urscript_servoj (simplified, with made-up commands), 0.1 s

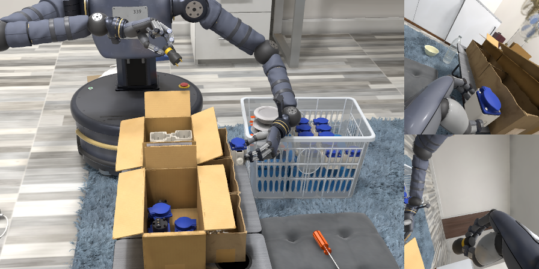R joints 89 34 -84 129 32 -22 17, 409 119 631, 59 62 -51, -38 78 51, 15, tips 16 31 124, 22 60 126, 6 61 125, -10 43 56, -22 42 51. L joints -1 57 -15 75 150 -46 -28, 495 370 302, 13 -94 -33, -99 -14 0, 50, tips 15 -16 124, 24 -83 126, 6 -78 125, -10 -40 63, -21 -39 57. Torso joints 154. Camera 1984 111 1254, -86 7 -51, 7 100 1
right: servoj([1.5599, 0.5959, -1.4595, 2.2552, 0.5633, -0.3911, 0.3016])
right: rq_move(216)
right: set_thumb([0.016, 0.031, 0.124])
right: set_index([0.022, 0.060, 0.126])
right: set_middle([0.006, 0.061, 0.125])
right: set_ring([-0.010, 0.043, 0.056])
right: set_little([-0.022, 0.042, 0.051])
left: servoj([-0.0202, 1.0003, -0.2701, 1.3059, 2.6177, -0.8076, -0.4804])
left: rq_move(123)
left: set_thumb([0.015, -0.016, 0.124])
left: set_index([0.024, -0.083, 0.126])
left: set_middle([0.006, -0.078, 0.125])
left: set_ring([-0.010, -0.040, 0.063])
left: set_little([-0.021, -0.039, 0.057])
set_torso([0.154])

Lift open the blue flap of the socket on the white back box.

right: servoj([1.5510, 0.5663, -1.4490, 2.2493, 0.5518, -0.4162, 0.3083])
right: rq_move(254)
right: set_thumb([0.017, 0.064, 0.109])
right: set_index([0.020, 0.041, 0.118])
right: set_middle([0.005, 0.044, 0.116])
right: set_little([-0.021, 0.042, 0.051])
left: servoj([-0.0278, 1.0138, -0.2595, 1.3208, 2.6197, -0.8045, -0.4683])
left: rq_move(163)
left: set_thumb([0.021, -0.066, 0.104])
left: set_index([0.022, -0.052, 0.118])
left: set_middle([0.005, -0.052, 0.116])
left: set_ring([-0.010, -0.040, 0.061])
left: set_little([-0.020, -0.039, 0.054])
